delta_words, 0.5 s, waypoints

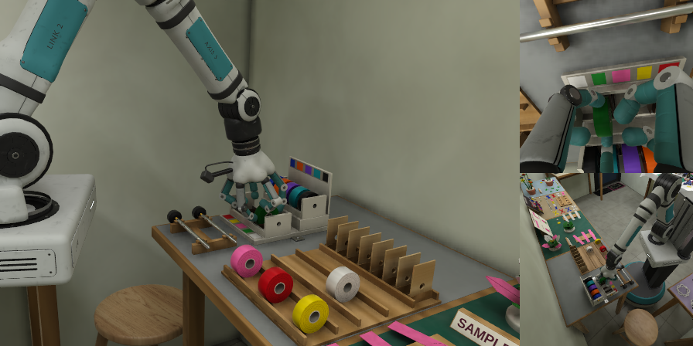R 12 405 1066, 19 98 9, 51 -18 84, 48, tips 0 -17 143, 25 -8 109, 16 22 109, -29 42 148, -26 -9 108. Base. Camera 448, 1 28 96, 100 -4 0

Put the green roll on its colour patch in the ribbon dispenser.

R right 0 open 7t500492501i500500500m500499500r496502498l500500500 B500500500
